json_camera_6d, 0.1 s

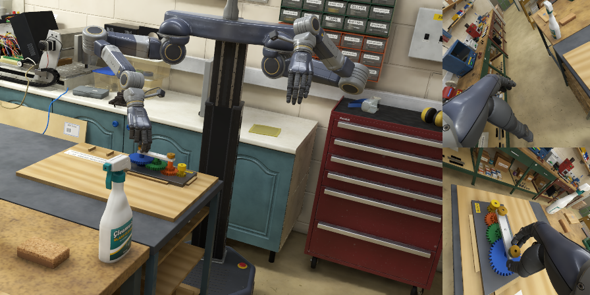R -277 -3 1763, -12 93 34, 43 36 -83, 33, tips 15 23 125, 24 70 126, 7 71 125, -10 40 64, -21 39 59. L 223 -166 1604, -11 93 34, 16 -32 93, 96, tips 15 12 123, 21 -106 124, 4 -106 125, -13 -107 122, -28 -104 102. Base. Camera 724, 11 -93 -34
{"right": {"position": [-0.277, -0.003, 1.763], "rotation": [0.893, -0.051, 0.446, 0.433, 0.360, -0.826], "gripper": 0.033, "thumb": [0.015, 0.023, 0.125], "index": [0.024, 0.070, 0.126], "middle": [0.007, 0.071, 0.125], "ring": [-0.010, 0.040, 0.064], "little": [-0.021, 0.039, 0.059]}, "left": {"position": [0.223, -0.166, 1.604], "rotation": [-0.981, -0.157, 0.111, 0.158, -0.323, 0.933], "gripper": 0.096, "thumb": [0.015, 0.012, 0.123], "index": [0.021, -0.106, 0.124], "middle": [0.004, -0.106, 0.125], "ring": [-0.013, -0.107, 0.122], "little": [-0.028, -0.104, 0.102]}, "base": [0.000, 0.000, 0.000]}

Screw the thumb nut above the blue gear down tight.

{"right": {"position": [-0.278, -0.004, 1.761], "rotation": [0.767, -0.130, 0.628, 0.631, 0.327, -0.703], "gripper": 0.033, "thumb": [0.015, 0.023, 0.125], "index": [0.024, 0.070, 0.126], "middle": [0.007, 0.071, 0.125], "ring": [-0.010, 0.040, 0.066], "little": [-0.021, 0.039, 0.059]}, "left": {"position": [0.223, -0.167, 1.604], "rotation": [-0.981, -0.156, 0.112, 0.157, -0.322, 0.934], "gripper": 0.096, "thumb": [0.015, 0.012, 0.123], "index": [0.021, -0.106, 0.124], "middle": [0.004, -0.106, 0.125], "ring": [-0.013, -0.107, 0.122], "little": [-0.028, -0.104, 0.102]}, "base": [0.000, 0.000, 0.000]}
